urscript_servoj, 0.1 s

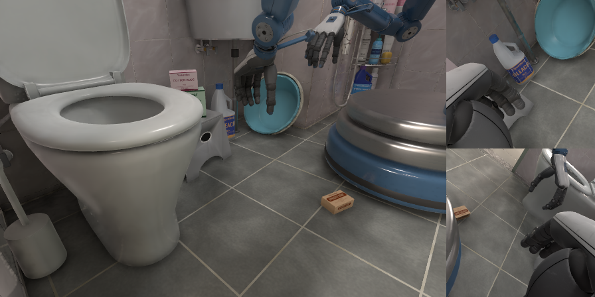R joints 18 30 -56 128 48 -75 -22, 375 39 428, -1 1 -100, 0 100 1, 136, tips 21 -16 175, 30 148 177, 6 149 178, -18 150 173, -40 147 146. L joints 37 92 -95 113 -74 0 145, 388 500 337, -5 -10 -99, -89 46 0, 89, tips 21 -11 176, 30 -121 178, 6 -122 178, -18 -122 173, -39 -125 155. Torso joints 50. Camera -80 1160 574, 63 -63 -45, -71 -70 -2
servoj([0.3226, 0.5261, -0.9733, 2.2256, 0.8450, -1.3018, -0.3826]) # right
rq_move(0) # right
set_thumb([0.021, -0.016, 0.175]) # right
set_index([0.030, 0.148, 0.177]) # right
set_middle([0.006, 0.149, 0.178]) # right
set_ring([-0.018, 0.150, 0.173]) # right
set_little([-0.040, 0.147, 0.146]) # right
servoj([0.6495, 1.6002, -1.6660, 1.9652, -1.2947, -0.0042, 2.5265]) # left
rq_move(88) # left
set_thumb([0.021, -0.011, 0.176]) # left
set_index([0.030, -0.121, 0.178]) # left
set_middle([0.006, -0.122, 0.178]) # left
set_ring([-0.018, -0.122, 0.173]) # left
set_little([-0.039, -0.125, 0.155]) # left
set_torso([0.050])

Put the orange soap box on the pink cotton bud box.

servoj([0.3239, 0.5268, -0.9747, 2.2257, 0.8458, -1.3008, -0.3816]) # right
set_thumb([0.021, -0.015, 0.175]) # right
servoj([0.8744, 1.6003, -1.8991, 1.9644, -1.3880, -0.0097, 2.6130]) # left
set_thumb([0.022, -0.011, 0.176]) # left
